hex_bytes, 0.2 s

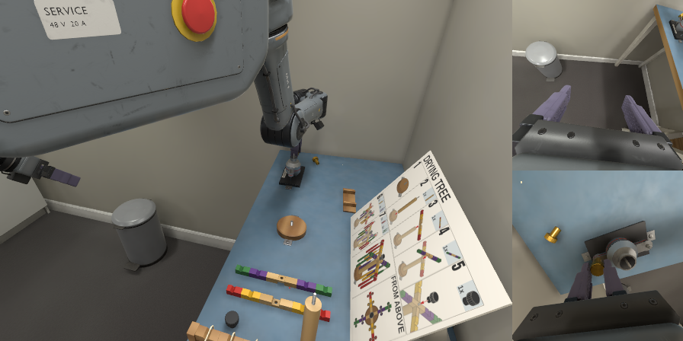R 146 499 935, 0 100 1, -43 1 -90, 25. L -564 407 633, 37 77 52, 87 -11 -47, 94. Camera 587, -1 53 85, 100 3 0

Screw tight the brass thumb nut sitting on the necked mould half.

8008008008018018AAC7C800800800800800800000
